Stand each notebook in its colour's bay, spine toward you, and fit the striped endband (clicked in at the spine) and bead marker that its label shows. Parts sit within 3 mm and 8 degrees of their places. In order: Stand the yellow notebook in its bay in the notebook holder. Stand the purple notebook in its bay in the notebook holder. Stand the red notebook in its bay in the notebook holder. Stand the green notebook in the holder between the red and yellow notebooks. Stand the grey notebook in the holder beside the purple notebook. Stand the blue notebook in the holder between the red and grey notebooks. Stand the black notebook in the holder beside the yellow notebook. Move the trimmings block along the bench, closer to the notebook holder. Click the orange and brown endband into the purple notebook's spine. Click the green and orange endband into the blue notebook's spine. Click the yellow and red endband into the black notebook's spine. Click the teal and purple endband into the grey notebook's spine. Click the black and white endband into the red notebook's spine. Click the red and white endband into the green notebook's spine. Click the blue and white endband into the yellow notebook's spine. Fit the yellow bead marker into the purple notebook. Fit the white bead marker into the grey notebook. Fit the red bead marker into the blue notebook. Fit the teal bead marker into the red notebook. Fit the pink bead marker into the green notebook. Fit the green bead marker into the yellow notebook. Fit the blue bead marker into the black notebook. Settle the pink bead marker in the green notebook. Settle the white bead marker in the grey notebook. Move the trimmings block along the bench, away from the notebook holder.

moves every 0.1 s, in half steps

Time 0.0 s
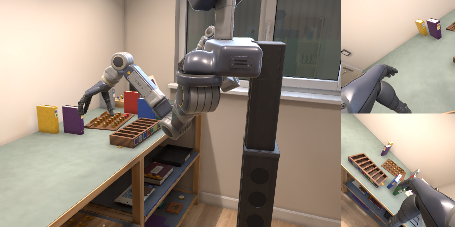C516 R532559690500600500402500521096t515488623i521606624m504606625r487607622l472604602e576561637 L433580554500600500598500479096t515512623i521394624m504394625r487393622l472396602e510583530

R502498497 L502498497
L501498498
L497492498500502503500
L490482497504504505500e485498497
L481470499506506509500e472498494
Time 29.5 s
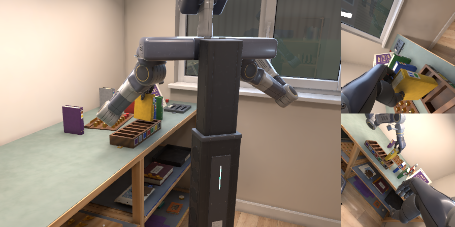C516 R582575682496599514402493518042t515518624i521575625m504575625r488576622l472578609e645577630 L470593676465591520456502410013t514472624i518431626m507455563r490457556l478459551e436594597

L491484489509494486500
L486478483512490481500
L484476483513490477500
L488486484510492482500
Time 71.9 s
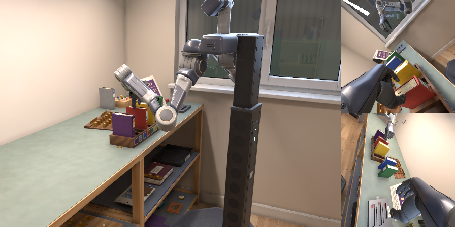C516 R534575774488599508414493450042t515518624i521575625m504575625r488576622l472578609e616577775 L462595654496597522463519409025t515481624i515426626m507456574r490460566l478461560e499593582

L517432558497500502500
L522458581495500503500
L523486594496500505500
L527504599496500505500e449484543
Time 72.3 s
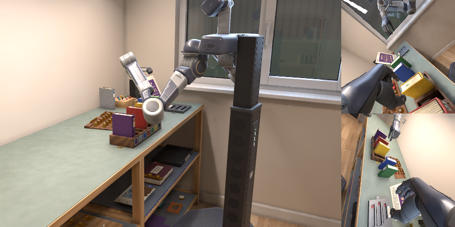C516 R534575774488599508414493450042t515518624i521575625m504575625r488576622l472578609e616577775 L465586671494598518463515408026t515482624i515424626m507456574r490460566l478461560e485587587

L527510599496498505500e451482547
L526512597496498505500
L526514597496500505500
L524514598496500505500
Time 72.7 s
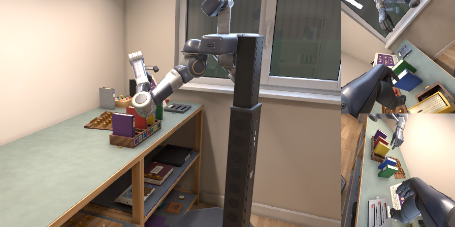C516 R534575774488599508414493450042t515518624i521575625m504575625r488576622l472578609e616577775 L471588692491599514463509408026t515482624i515424626m507456574r490460566l478461560e474582600

L524514598496498505500
L525514597496498505500e464474579
L525514597496500505500e469472583
L524514596497500507500e477476588
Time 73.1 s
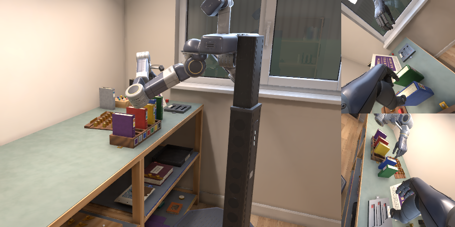C516 R534575774488599508414493450042t515518624i521575625m504575625r488576622l472578609e616577774 L476591714487599509463504407026t515482624i515424626m507456574r490460566l478461560e466577618

L522516592497498507500e485478589
L516518575496498505500
L511522547
L506520520
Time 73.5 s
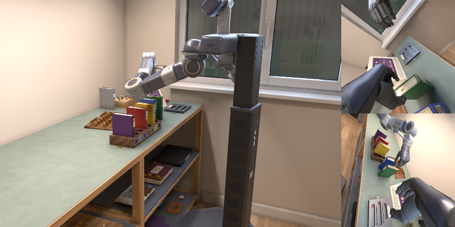C516 R535575774488599507414493450042t515518624i521575625m504575625r488576622l472578609e616577775 L480595731484599506464500407026t515482624i515424626m507456574r490460566l478461560e464573634

hold
L498502497
hold
hold
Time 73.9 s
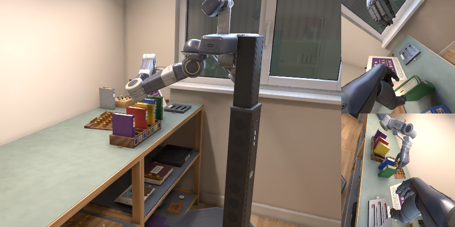C516 R535575774488599508414493450042t515518624i521575625m504575625r488576622l472578609e616577775 L480597731484599507464500407026t515482624i515424626m507456574r490460566l478461560e465574634

hold
hold
L500498496
hold
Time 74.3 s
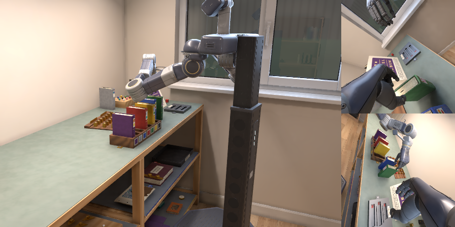C516 R535575774488599507414493450042t515518624i521575625m504575625r488576622l472578609e616577775 L480597732484599507464500407026t515482624i515424626m507456574r490460566l478461560e465574634

L500498496
hold
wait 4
L501518497
L502534499498500501500
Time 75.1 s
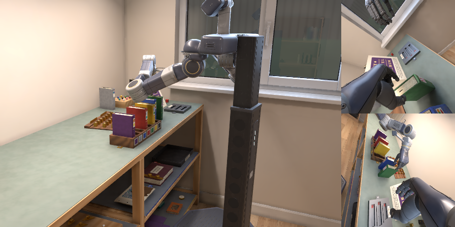C516 R535575774488599508414493450042t515518624i521575625m504575625r488576622l472578609e616577775 L479599731484599506464500407026t515482624i515424626m507456574r490460566l478461560e465575634

L502538496
L502530496
L501518497
hold
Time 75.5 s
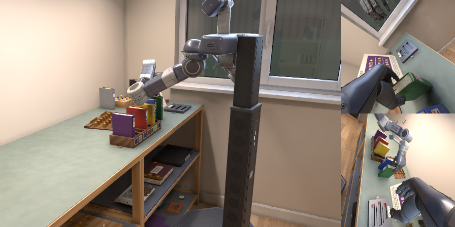C516 R535575774488599508414493450042t515518624i521575625m504575625r488576622l472578609e616577775 L480605731484599506464499407026t515482624i515424626m507456574r490460566l478461560e467578633

hold
Lt500495500i500505500
Lt501487500i501513500
Li501513500
Lt500497500i500505500
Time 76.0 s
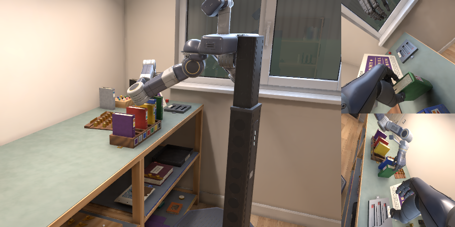C516 R535575774488599508414493450042t515518624i521575625m504575625r488576622l472578609e616577775 L480605731484598506464499407016t515475625i515431626m507456574r490460566l478461560e467578633

Lt501489497i502512496m500500498r500500499l501500499
Lt502477492i504524491m500500497r500500497l501500497
Lt503468487i505531486m500500497
Lt503469488i504530487m500500497r500500497
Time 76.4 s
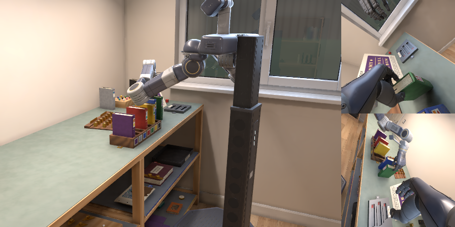C516 R534575774488599507414493450042t515518624i521575625m504575625r488576622l472578609e616577775 L479605731484599506464499407014t515474624i517433625m507456571r490460563l479461557e467578633

Lt503468488i504532487m500500497r500500497l501500498
Lm500500497l501500498
Lm500500497r500500497l500500498
L501494497t505468487m500500497r500500497l500500498
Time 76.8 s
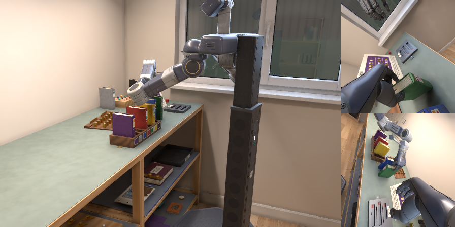C516 R535575774488599508414493450042t515518624i521575625m504575625r488576622l472578609e616577775 L480605731484599506464499407014t514474624i515433625m507456567r490460560l479460555e467579633

L501474497
L501446497m500500497r500499498l500499498e485468510
L501420497e479452515
L501398497e478444521
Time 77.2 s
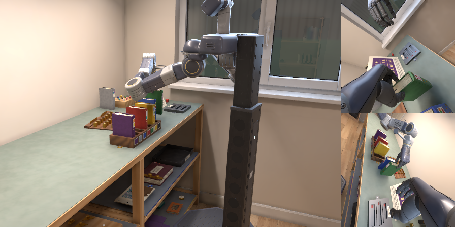C516 R534575774488599507414493450042t515518624i521575625m504575625r488576622l472578609e616577775 L479592731484598506464499407013t516473624i515433626m507456564r490459558l479460553e464573635

L502390496m500499498r500499498l500499498e480440524
L502390496e483436525
L500392493e486436523
L500394488t502469488r499498499e488438519
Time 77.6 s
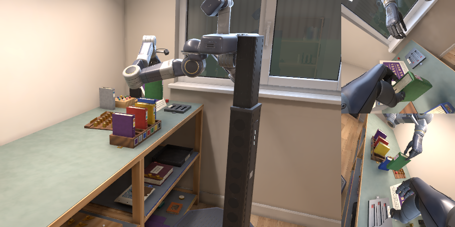C516 R534575774488599507414493450042t515518624i521575625m504575625r488576622l472578609e616577774 L480569731484598506464500407014t516473624i515433626m507455563r490458556l478459551e460559640

L494398475502500499500e490440506
L490404457e491452489
L485418434502500496500e490468466
L481436417501500494500e491482451
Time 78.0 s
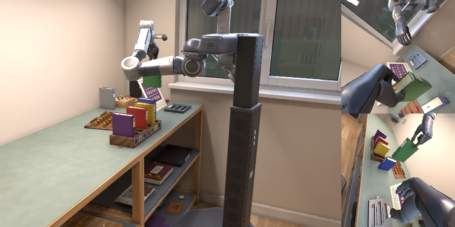C516 R535575774488599507414493450042t515518624i521575625m504575625r488576622l472578609e616577774 L477550720486599508464502407014t516473624i515433626m507455563r490457556l478459551e458549637

L476458404501500494500e493502436
L474476398502500496500e498516428
L475490395501500494500e503528425
L475496395501502494500e508530422
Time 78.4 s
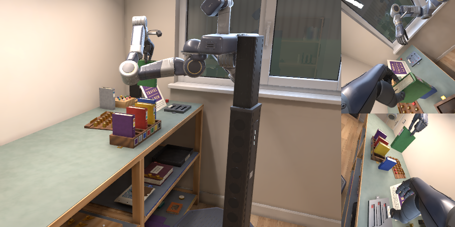C516 R534575774488599507414493450042t515518624i521575625m504575625r488576622l472578609e616577775 L471545699489599509464505407014t516473624i515433626m507455563r490457556l478459551e458551622

L474500394501502494500e515518403
L474504394501500494500e524508391
L476514397501500494500e534514392
L478528401503500493500e544520397
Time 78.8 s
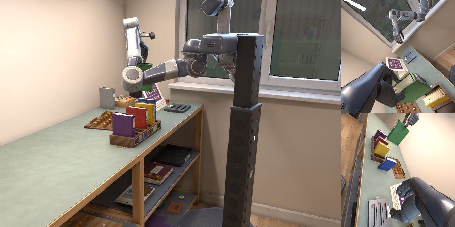C516 R534575774488599508414493450042t515518624i521575625m504575625r488576622l472578609e616577774 L466548676493599512463508407014t516473624i515433626m507455563r490457556l478459551e463555600

L481548413501500494500e548542415
L483566428500500496500e552550432
L487582449501500497500e555552444
L493594467e555562463
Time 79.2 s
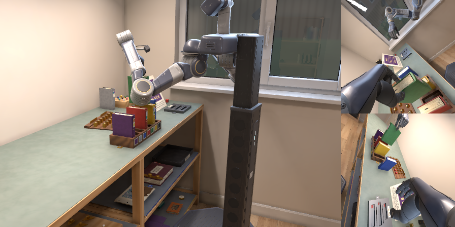C516 R534575774488599508414493450042t515518624i521575625m504575625r488576622l472578609e616577775 L462564662496599513464511407014t516473624i515433626m507455563r490457556l478459551e475565583

L499598484e549570484
L501592494e543566497
L502572499e533550500
L503550501t501469488i506533486e524532501
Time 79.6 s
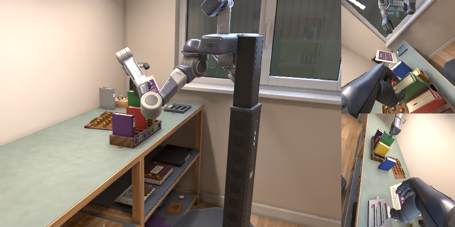C516 R534575774488599508414493450042t515518624i521575625m504575625r488576622l472578609e616577775 L462583661496599513464511407014t516473624i515433626m507455563r490457556l478459551e485580581

L502524499
L503504498
hold
hold
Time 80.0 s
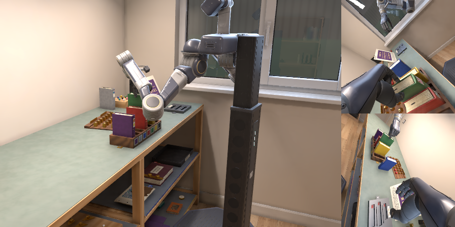C516 R534575774488599508414493450042t515518624i521575625m504575625r488576622l472578609e616577775 L462585661496599513464510407014t513473624i516433626m507455563r490457556l478459551e487582581

L502496499
hold
hold
L503496501t505469488
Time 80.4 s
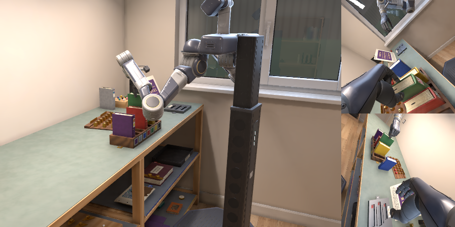C516 R534575774488599508414493450042t515518624i521575625m504575625r488576622l472578609e616577775 L462585661496599513464510407014t513473624i516433626m507455563r490457556l478459551e487582581

hold
hold
hold
hold
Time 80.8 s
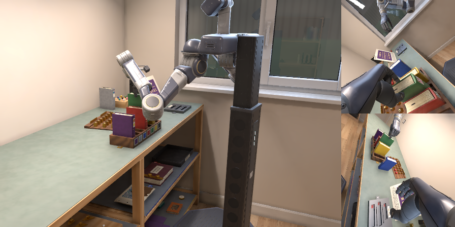C516 R534575774488599508414493450042t515518624i521575625m504575625r488576622l472578609e616577775 L462585661496599513464510407014t513473624i516433626m507455563r490457556l478459551e486582581

hold
hold
L502490499500498493500
L502486499499494487500t506469488
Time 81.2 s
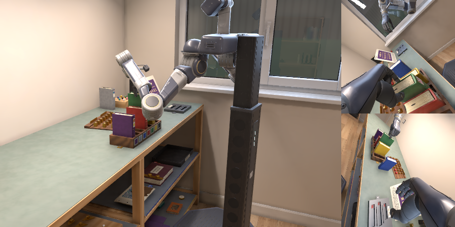C516 R534575774488599508414493450042t515518624i521575625m504575625r488576622l472578609e616577775 L462584662499599513465512407014t513473624i516433626m507455563r490457556l478459551e486581581

L501492497499492487500
L501500497498494489500
L503502498
hold
